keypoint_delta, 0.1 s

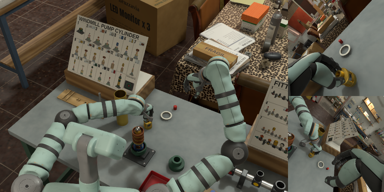R 177 893 949, 0 100 0, -57 0 82, 33, tips 13 17 104, 20 62 106, 5 62 105. L 1 1158 1052, -1 100 0, -46 0 -89, 14, tips 13 -26 104, 20 -53 105, 5 -52 105. Base. Camera 1214, -1 69 72, 100 1 0

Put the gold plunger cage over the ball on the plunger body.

R500500500502500496497500503t500500500m500500500 L500499500507500513494500488t501487496i499507498m500507497 B500500500
